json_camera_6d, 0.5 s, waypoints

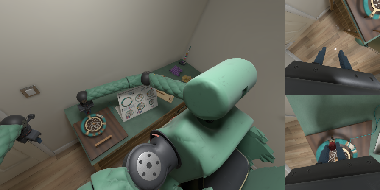R -458 144 1081, -16 63 76, 77 -40 50, 23. L -628 265 756, -16 62 76, 97 24 0, 42. Base. Camera 1130, 16 -63 -76
{"right": {"position": [-0.458, 0.144, 1.081], "rotation": [-0.617, -0.667, 0.417, 0.769, -0.401, 0.497], "gripper": 0.023}, "left": {"position": [-0.628, 0.265, 0.756], "rotation": [0.185, -0.742, 0.645, 0.970, 0.244, 0.002], "gripper": 0.042}, "base": [0.000, 0.000, 0.000]}

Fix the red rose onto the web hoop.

{"right": {"position": [-0.460, 0.154, 1.088], "rotation": [-0.617, -0.667, 0.417, 0.769, -0.401, 0.497], "gripper": 0.000}, "left": {"position": [-0.628, 0.265, 0.756], "rotation": [0.185, -0.741, 0.645, 0.970, 0.244, 0.002], "gripper": 0.042}, "base": [0.000, 0.000, 0.000]}
